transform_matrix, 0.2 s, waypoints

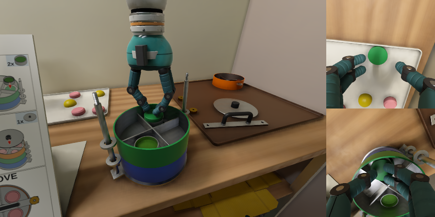R 407 201 109, 0 -1 -100, 27 -96 1, 10, tips 0 -14 146, 12 13 146, -12 13 146. L 309 735 67, 1 1 -100, 62 78 1, 52, tips 0 35 146, 12 -34 147, -12 -34 147. Base. Head 30 30. Camera 186 45 259, 75 43 -50, 50 -87 0
right matrix: 0.962 0.271 0.000 0.407 0.271 -0.962 -0.009 0.201 -0.003 0.008 -1.000 0.109; gripper: 0.010; thumb: 0.000 -0.014 0.146; index: 0.012 0.013 0.146; middle: -0.012 0.013 0.146
left matrix: -0.781 0.624 0.012 0.309 0.625 0.781 0.007 0.735 -0.005 0.013 -1.000 0.067; gripper: 0.052; thumb: 0.000 0.035 0.146; index: 0.012 -0.034 0.147; middle: -0.012 -0.034 0.147
base: 0.000 0.000 0.000
head: 0.522 0.525

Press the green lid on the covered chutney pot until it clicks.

right matrix: 0.964 0.266 0.001 0.407 0.266 -0.964 -0.003 0.201 0.000 0.003 -1.000 0.107; thumb: 0.000 -0.015 0.145; index: 0.012 0.013 0.147; middle: -0.012 0.013 0.147
left matrix: -0.781 0.625 0.011 0.310 0.625 0.781 0.007 0.735 -0.004 0.012 -1.000 0.066; gripper: 0.051; thumb: 0.000 0.034 0.145; index: 0.012 -0.033 0.146
base: 0.000 -0.001 0.000
